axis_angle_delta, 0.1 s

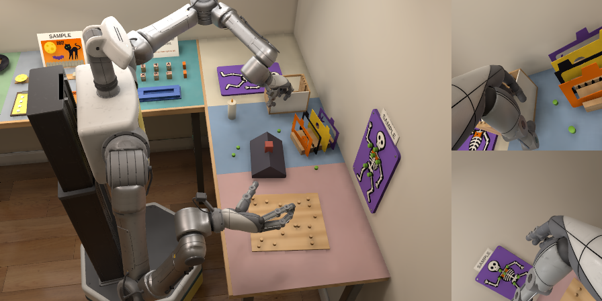R 434 -405 295, 84 54 3, 54 -84 0, 104, tips 9 -10 133, 25 112 135, 7 113 135, -11 113 131. L 657 126 117, 7 2 -100, -94 -34 -7, 23, tips 15 -24 122, 17 -79 124, 7 -47 80, -11 -43 71. Base. Camera 148 -1020 1233, 16 64 -75, 97 -25 0

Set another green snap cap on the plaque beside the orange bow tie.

right position: 0.0 0.0 0.0; rotation: -0.34 -0.79 0.52 0.1
left position: -0.4 -3.0 -4.1; rotation: -0.01 -0.01 -1.00 0.6; gripper: 2.4; thumb: 0.0 0.0 0.0; index: -0.1 0.0 0.0; middle: 0.0 0.0 0.0; ring: 0.0 0.0 0.0
base: 0.0 0.0 0.0
